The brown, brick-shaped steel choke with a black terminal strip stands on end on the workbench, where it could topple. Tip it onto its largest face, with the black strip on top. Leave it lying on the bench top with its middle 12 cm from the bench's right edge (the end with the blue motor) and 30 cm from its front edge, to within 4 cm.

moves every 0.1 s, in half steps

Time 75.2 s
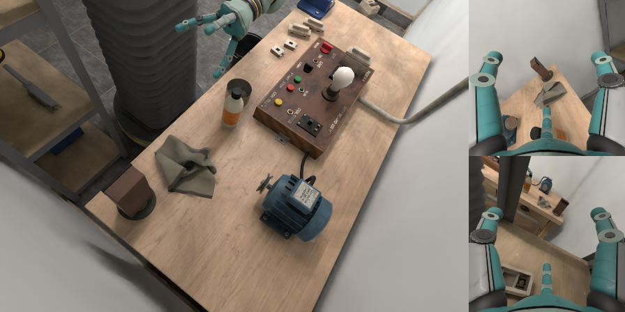C564 R345607419583524450448502414142t500418647i571541647m429541647e296564513 L498614379432520430430509571142t500582647i571459647m429459647e532641478

R501498502 L501498502
L495500496503498501500
L483502485509496499500
L465506468517492497500
L448508452525488494500
L429514436532486491500e539486397
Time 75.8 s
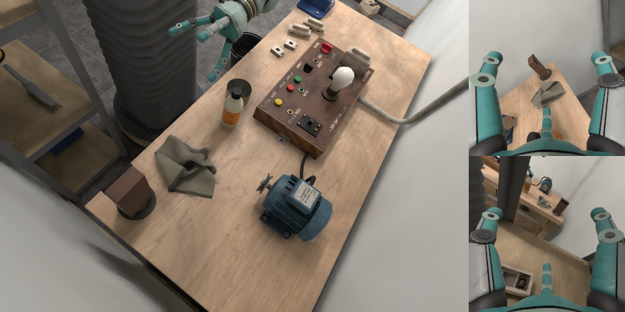C564 R345607419583524450448502414142t500418647i571541647m429541647e296564513 L493615375435526429427505569142t500582647i571459647m429459647e534641473

L415516421537484488500e544476356
L403518410540484482500e547460316
L400520405540484477500
L401520404537484472500
L404520407533486470500
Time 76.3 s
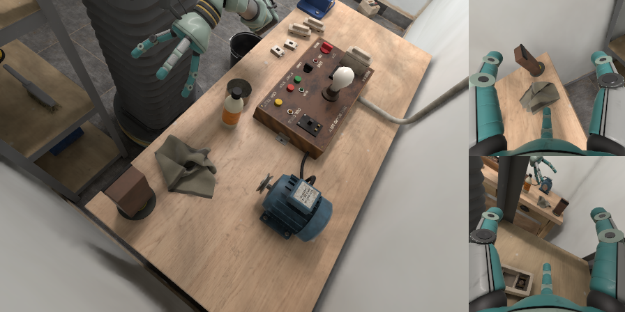C564 R345607419583524450448502414142t500418647i571541647m429541647e296564513 L474620357446552433421497561142t500582647i571459647m429459647e542632439

L413520415530488469500e497384294
L428518427524490471500e480388323
L442516438521492473500e469400354
L449516445518492472500e455414372
L454516449516494473500
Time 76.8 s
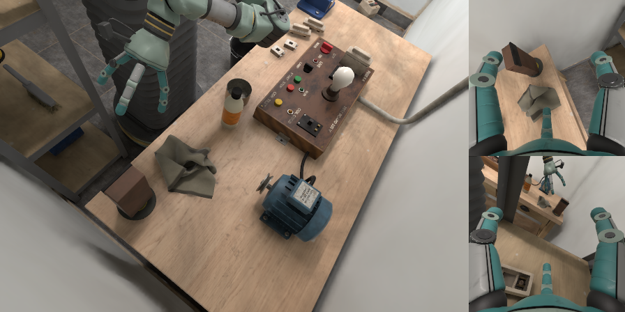C564 R345607419583524450448502414142t500418647i571541647m429541647e296564513 L459625342464572441417503555142t500582647i571459647m429459647e539611403

L456516450515494474500
L456514452515496474500e427456411
L457516454513496473500e428448416
L459514455511496469500e430432419
L463516457510494470500e425434427
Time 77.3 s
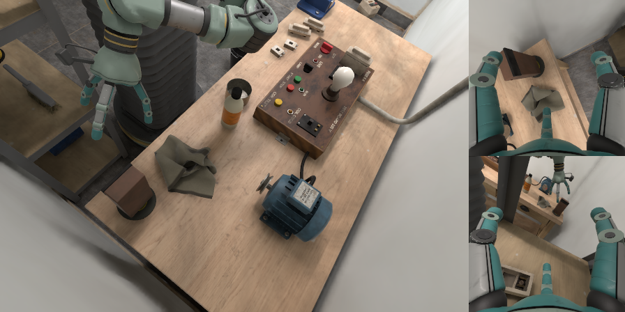C564 R345607419583524450448502414142t500418647i571541647m429541647e296564513 L451630331481583448416514553142t500582647i571459647m429459647e526600385

L463516457510494468500e418434431
L462518455508494464500e405434432
L464520454509494459500e393436435
L467522452507492455500e385442442
L474524455508490452500e378444449
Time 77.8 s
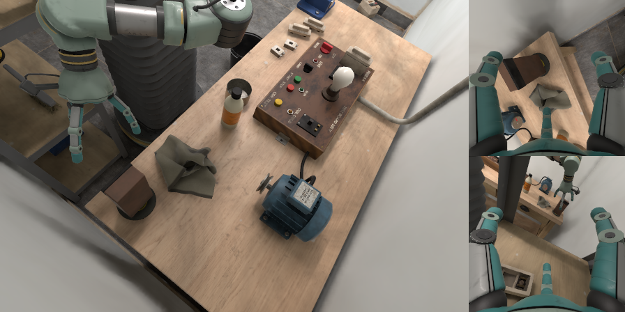C564 R345607419583524450448502414142t500418647i571541647m429541647e296564513 L444634322506588453420532550142t500582647i571459647m429459647e507587372

L479524459505490452500e373448457
L486524464502488451500e375458468
R502496503 L492524469501488450500e371466475
L497522473501488452500e373472483
L502522480498490456500e382478489
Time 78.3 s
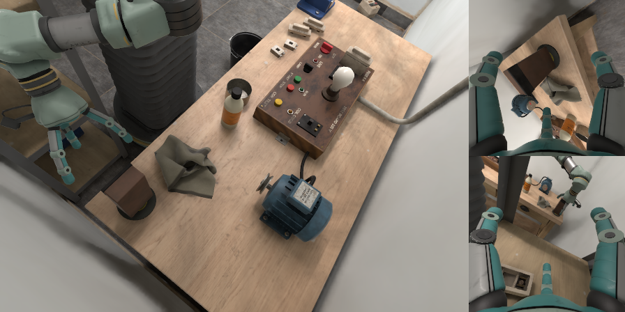C564 R345607419583524450448502414142t500418647i571541647m429541647e296564513 L442640314539582457431557545142t500582647i571459647m429459647e483578366

L506518484498490463500e401484496
L507512489498492471500
L507508493499494479500
hold
hold
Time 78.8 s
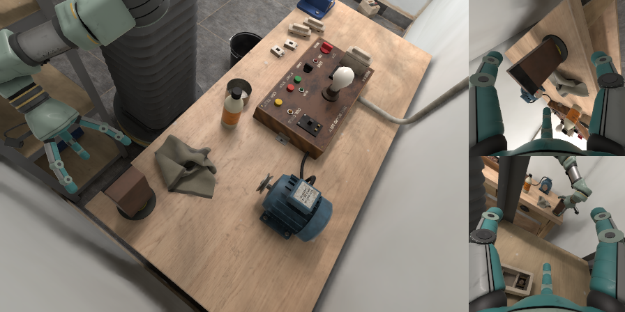C564 R345607419583524450448502414142t500418647i571541647m429541647e296564514 L443643311557571460442570541142t500582647i571459647m429459647e469576365

L504498502499500498500
hold
hold
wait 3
L502494503
hold
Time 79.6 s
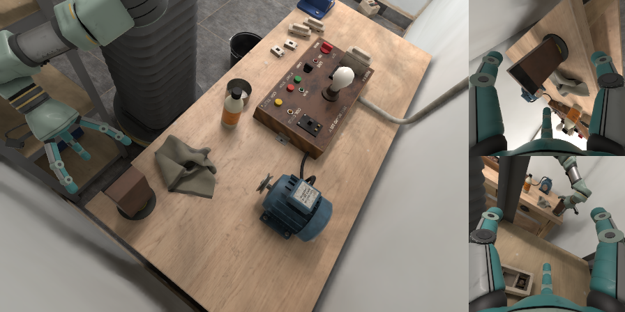C564 R345607419583524450448502414142t500418647i571541647m429541647e296564514 L443643311558571459442571541142t500582647i571459647m429459647e469576365

hold
hold
hold
L510506496t500492500i493504500m507504500e491500501
L517516489t500488500i489506500m510506500e494504502
L527528483498498501500t500489500i490506500m510506500e490512499
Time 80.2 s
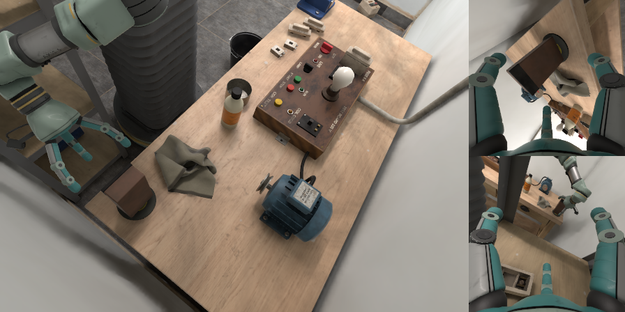C564 R345607419583524450448502414142t500418647i571541647m429541647e296564514 L444643311558571459442571541133t500575647i564463647m435463647e469575365

L533538477t500491500i492504500m508504500e494516502
L541546474500496500500i497502500m504502500e492522503
L543548471500498500500t500502500i497502500e492526503
L546548471t500496501i487508501m513508501e498530504
L542546473t500499500i499501500m501501500e503536505
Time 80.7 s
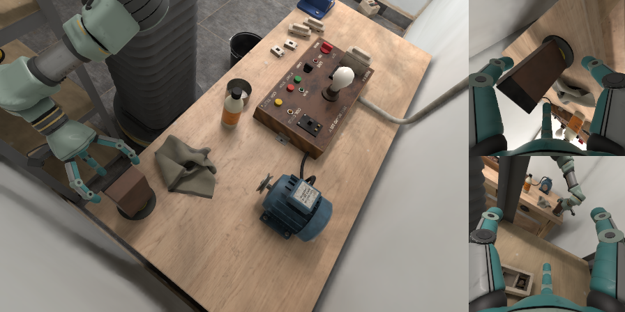C564 R345607419583524450448502414142t500418647i571541647m429541647e296564514 L451653305559571460442571540114t500568647i555468647m445468647e469579366

L540540477t500492500i491505500m509506500
L532534482t500501499i506496499m494497499
L526524488i505497499
L516516492
hold
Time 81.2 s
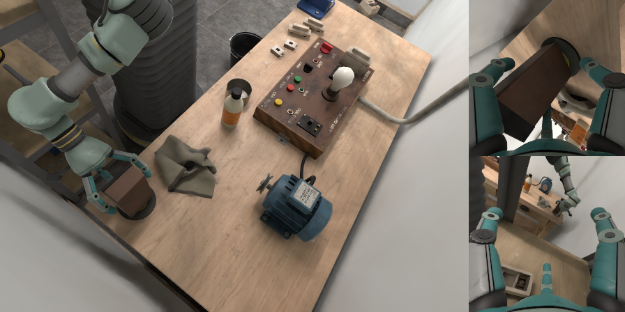C564 R345607419583524450448502414142t500418647i571541647m429541647e296564514 L457660301558571460442571540114t500566647i556468647m444468647e470584366

L504502500m499499500
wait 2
L502496503
hold
Lt500491500i492504500m507504500
Lt500487500i489506500m510506500
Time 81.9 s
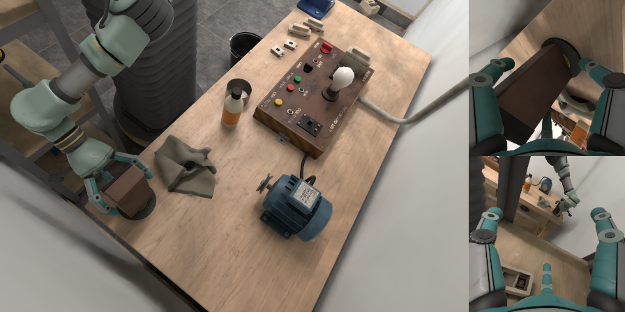C564 R345607419583524450448502414142t500418647i571541647m429541647e296564514 L458660301558571460442571540107t500561647i553469647m446469647e470585366

Li489506500m510506500
Lt500494500i490506500m510506500
Lt500497500i490506500m510506500
Lt500497500i501500500m500499500
Lt500494500i501499500m499499500
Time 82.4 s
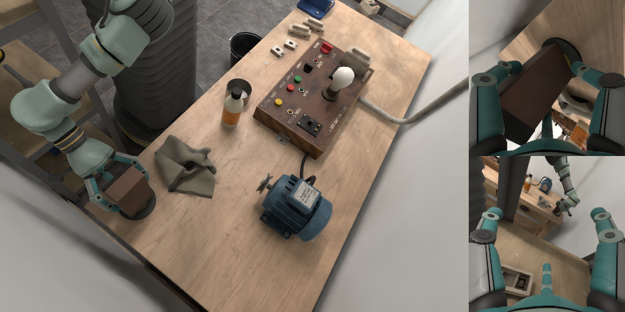C564 R345607419583524450448502414142t500418647i571541647m429541647e296564514 L458660301558571460442571540090t500551647i547474647m453474647e470585366

Lt500492500
Lt500499500i495502500m505502500
Lt500494499i485509499m515508499
Lt500486497i474515495m526514495
Lt500480496i468518492m532518492
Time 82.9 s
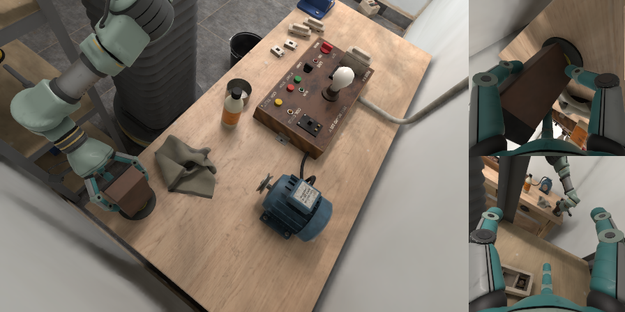C564 R345607419583524450448502414142t500418647i571541647m429541647e296564514 L458660301558570460442571540076t500537645i545477646m455477647e470585366

Lt500485496
Lt500494499m530513493
Lt500513503i491501500m508501500
Lt500515504i490501500m510501500
Li488501500m511501500
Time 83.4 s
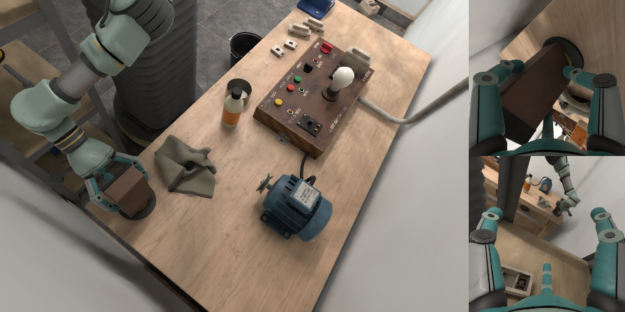C564 R345607419583524450448502414142t500418647i571541647m429541647e296564513 L458660300559570460442571540079t500540646i546477647m454477647e470585366

Li486502499m515502499
Li484503499m517503499
Li482504498m518504498
Li481505498m520505498
Li479505498m521506497
Li477506497m523506497
Li476506497m525507496
Li474507496m526507495
Li473507496m528508495
Li471508495m529508494
Li470508494m531509494
Li468509494m532509493
Li467509493m534510492
Li466510492m535510492
Li464510492m536511491
Li463510491m538511490
Li462511490m539511489
Li460511489m540512489
Li459511489m542512488
Li458512488m543512487
Li457512487m544513486
Li455512486m545513485
Li454513485m546513485
Li453513485
Li453512485m547512485
hold
hold
Lt500499500i453511484
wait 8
L499498506
L500492504
L500482504
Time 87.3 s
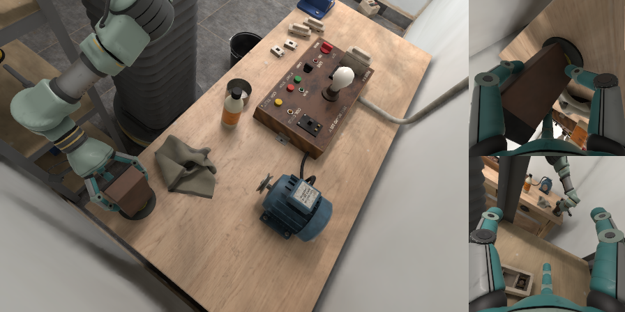C564 R345607419583524450448502414142t500418647i571541647m429541647e296564513 L458660301558570460442571540078t500541646i544477647m455477647e470584366

L500470504
L499458503499498503500
L498448501496494505500
L502444496490486511500
L504440495484478520500
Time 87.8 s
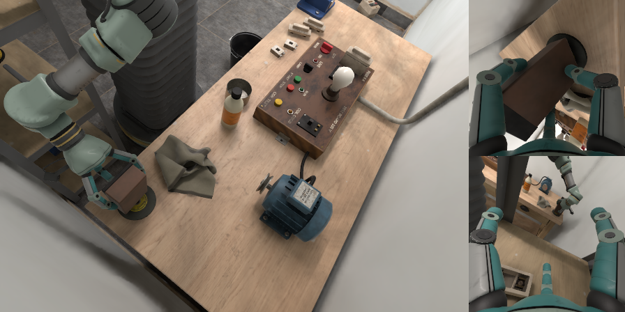C564 R346607418583524450448502414142t500418647i571541647m429541647e296564514 L458655300557572461439569538074t500541646i545483647m456485647e473580365

L511450491480468529500
L515458483476460537500
L526470477473454540500
L533476474471452544500e533494500
L541478472471452544500e543498504
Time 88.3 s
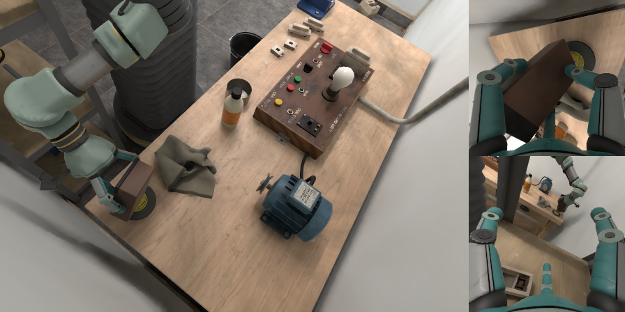C564 R346607418583524450448502414142t500418647i571541647m429541647e296564514 L462649296549580464417555509074t500541646i544483647m455485647e480578365

L547476470469450545500
L552476470469450545500
L557478471471450544500
L561474469471452544500
L562474468471452544500
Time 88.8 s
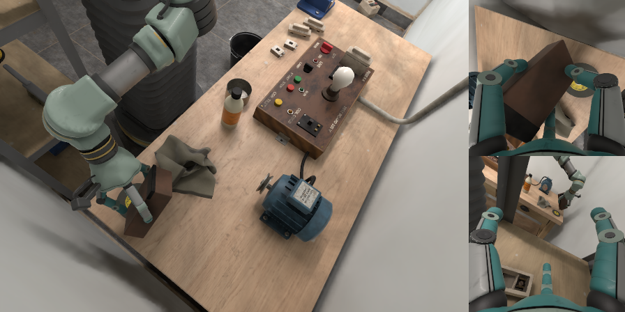C564 R346607418583524450448502414142t500418647i571541647m429541647e296564514 L472647288534586462408523469075t500541646i543483647m454484647e493578367

L565476468471452544500
L566478470471450544500
L568482473471450544500
L568484473471450544500
L571492474472452546500
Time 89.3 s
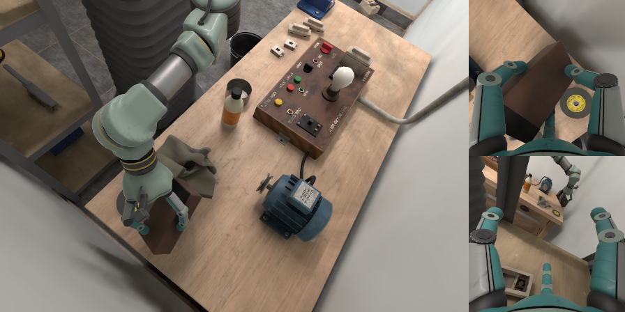C564 R346607418583524450448502414142t500418647i571541647m429541647e296564514 L485645281521587455423486438076t500541646i542480647m453483648e505581370

L571498474471452544500
L570506477471452547500
L568510481469450545500
L564516485471450544500
L559520489471450544500
